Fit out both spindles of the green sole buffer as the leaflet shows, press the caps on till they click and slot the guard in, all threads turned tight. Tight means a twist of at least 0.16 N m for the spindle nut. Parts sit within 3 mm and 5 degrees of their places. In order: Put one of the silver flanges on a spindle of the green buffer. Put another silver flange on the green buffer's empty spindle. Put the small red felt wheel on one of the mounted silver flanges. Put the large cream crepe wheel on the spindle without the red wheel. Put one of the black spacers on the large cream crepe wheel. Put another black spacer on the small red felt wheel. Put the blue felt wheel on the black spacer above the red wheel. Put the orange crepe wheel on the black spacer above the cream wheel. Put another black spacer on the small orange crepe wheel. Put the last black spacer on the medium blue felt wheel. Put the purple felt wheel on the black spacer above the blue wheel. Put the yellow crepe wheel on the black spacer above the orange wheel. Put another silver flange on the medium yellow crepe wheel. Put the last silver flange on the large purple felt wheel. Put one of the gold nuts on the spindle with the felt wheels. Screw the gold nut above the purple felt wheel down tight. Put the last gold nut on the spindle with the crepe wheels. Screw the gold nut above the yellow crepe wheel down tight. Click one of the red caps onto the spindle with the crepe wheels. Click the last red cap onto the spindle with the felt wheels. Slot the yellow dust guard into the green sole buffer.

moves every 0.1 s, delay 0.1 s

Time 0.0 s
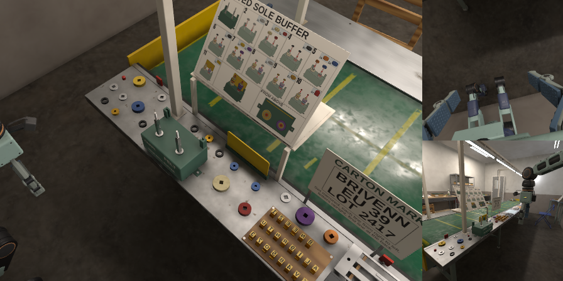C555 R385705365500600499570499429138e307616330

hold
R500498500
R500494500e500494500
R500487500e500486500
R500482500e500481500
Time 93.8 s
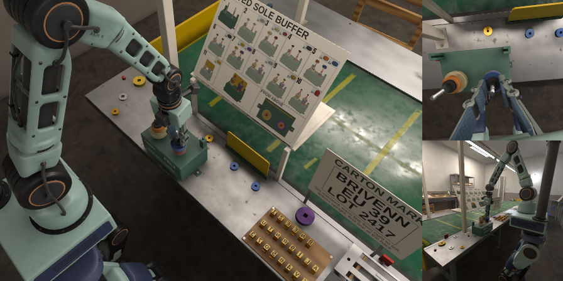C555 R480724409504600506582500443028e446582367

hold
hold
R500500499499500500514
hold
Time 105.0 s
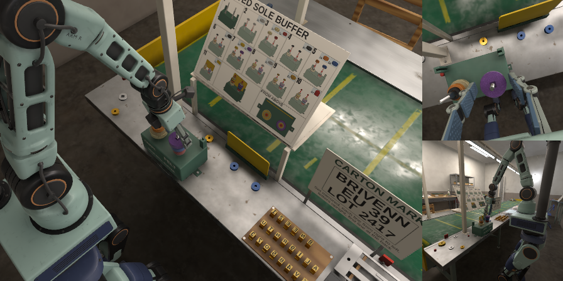C555 R480718408515598515570500429071e436577360

R495469509499500501491
R488473522498501502500
R481482534498501502500
R477494542498500502500
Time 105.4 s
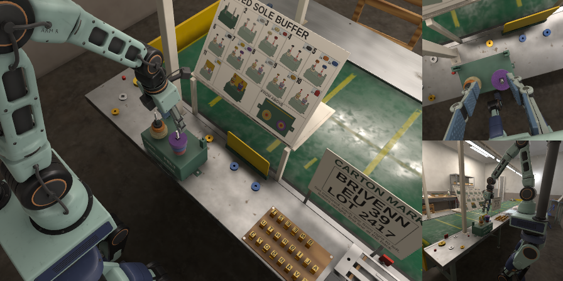C555 R475706417514598513569500428062e430575358

R476504545498501502500
R477512546499501502500
R477517546499501502500
R477520544499500503500
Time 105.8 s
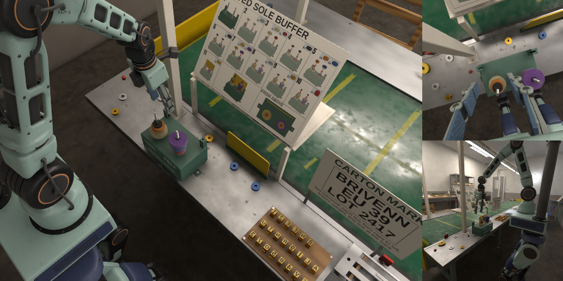C555 R465710437511599509568499427062e434580372

R478522544499500502500
R479523543499501502500
R479523543499501502500
R480522543500501502500
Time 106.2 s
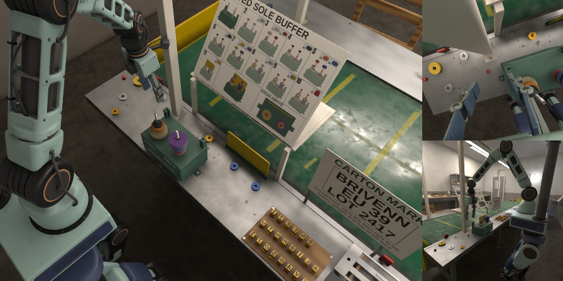C555 R456720456508599506567499426062e436589390

R479523544500500502500
R480522543499500502500
R481523543499501502500
R481523544500501502500
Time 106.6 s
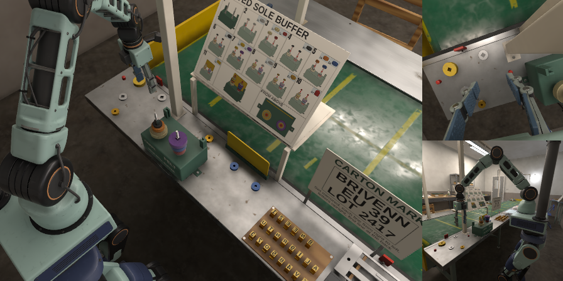C555 R447730475505600503567499425062e435603406

R481523544500500502500
R481523544499500502500
R482525543499501502500
R484528540500501502500
